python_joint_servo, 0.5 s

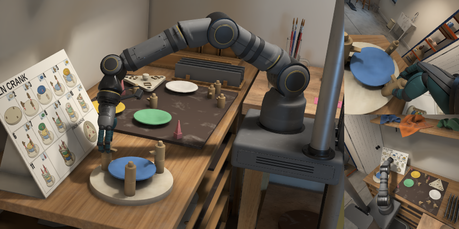R joints -29 52 -2 66 45 58 -93, 489 346 947, -1 1 -100, -13 99 1, 21, tips 12 22 104, 19 55 105, 3 56 105. Torso joints 589. Base. Camera -5 1542 1589, 24 -89 -39, -96 -28 6
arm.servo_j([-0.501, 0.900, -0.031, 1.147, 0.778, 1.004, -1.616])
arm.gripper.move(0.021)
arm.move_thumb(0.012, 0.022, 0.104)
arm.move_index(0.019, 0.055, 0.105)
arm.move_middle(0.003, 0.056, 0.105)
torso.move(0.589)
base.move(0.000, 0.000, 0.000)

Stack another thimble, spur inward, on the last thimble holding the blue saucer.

arm.servo_j([-0.501, 0.902, -0.031, 1.146, 0.778, 1.004, -1.616])
arm.gripper.move(0.034)
arm.move_thumb(0.013, 0.016, 0.104)
arm.move_index(0.018, 0.063, 0.106)
arm.move_middle(0.003, 0.061, 0.105)
